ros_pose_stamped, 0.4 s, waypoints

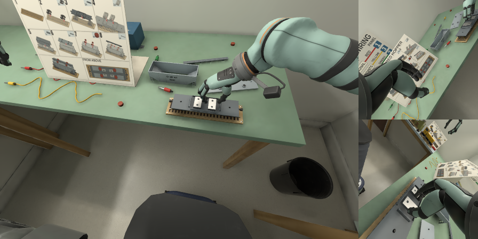R 490 -19 867, 1 2 -100, -2 100 2, 29, tips 12 18 104, 18 59 105, 4 60 106. L 375 434 1042, 0 0 -100, -97 25 0, 29, tips 13 -18 105, 17 -60 105, 4 -60 106. Base. Camera 228 17 1199, 47 14 -87, 18 -98 -6
right_pose: {position: {x: 0.4904, y: -0.0192, z: 0.8669}, orientation: {x: -0.011, y: 1.000, z: 0.008, w: 0.004}}
right_gripper: {position: 0.0289}
right_thumb: {thumb_x: 0.0123, thumb_y: 0.0181, thumb_z: 0.1043}
right_index: {index_x: 0.0177, index_y: 0.0593, index_z: 0.1049}
right_middle: {middle_x: 0.0040, middle_y: 0.0600, middle_z: 0.1055}
left_pose: {position: {x: 0.3753, y: 0.4338, z: 1.0425}, orientation: {x: -0.612, y: 0.791, z: -0.001, w: 0.000}}
left_gripper: {position: 0.0286}
left_thumb: {thumb_x: 0.0128, thumb_y: -0.0184, thumb_z: 0.1046}
left_index: {index_x: 0.0174, index_y: -0.0597, index_z: 0.1053}
left_middle: {middle_x: 0.0040, middle_y: -0.0596, middle_z: 0.1055}
base: {forward: 0.0000, left: 0.0000, turn_left: 0.000}

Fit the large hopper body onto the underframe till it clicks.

right_pose: {position: {x: 0.4882, y: -0.0473, z: 0.8873}, orientation: {x: 0.028, y: 1.000, z: 0.007, w: 0.004}}
right_thumb: {thumb_x: 0.0123, thumb_y: 0.0178, thumb_z: 0.1043}
right_index: {index_x: 0.0177, index_y: 0.0594, index_z: 0.1049}
right_middle: {middle_x: 0.0040, middle_y: 0.0601, middle_z: 0.1055}
left_pose: {position: {x: 0.4005, y: 0.4110, z: 1.0206}, orientation: {x: -0.612, y: 0.791, z: -0.001, w: 0.001}}
left_gripper: {position: 0.0618}
left_thumb: {thumb_x: 0.0127, thumb_y: 0.0002, thumb_z: 0.1047}
left_index: {index_x: 0.0174, index_y: -0.0793, index_z: 0.1054}
left_middle: {middle_x: 0.0036, middle_y: -0.0792, middle_z: 0.1056}
base: {forward: -0.0002, left: 0.0001, turn_left: 0.000}
